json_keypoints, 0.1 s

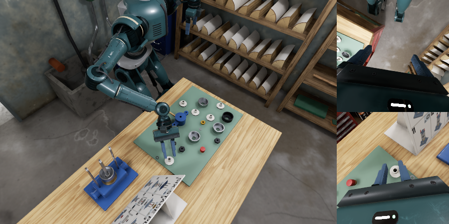R 453 -608 77, 46 -58 -67, -78 -62 0, 30. L 271 98 273, 0 0 -100, 0 100 0, 110. Base. Camera 599 -1000 937, -23 56 -79, 91 41 2
{"right": {"points": [397.2, -538.1, 157.2, 472.3, -592.4, 77.0, 433.2, -623.5, 77.1]}, "left": {"points": [271.3, 97.7, 392.7, 271.2, 162.6, 272.7, 271.2, 32.6, 272.7]}, "base": [0.0, 0.0, 0.000]}

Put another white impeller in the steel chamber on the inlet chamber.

{"right": {"points": [397.1, -537.0, 132.3, 471.8, -591.7, 52.0, 432.6, -622.6, 52.0]}, "left": {"points": [271.4, 97.6, 392.7, 271.3, 162.6, 272.7, 271.3, 32.6, 272.7]}, "base": [0.0, -0.1, 0.000]}
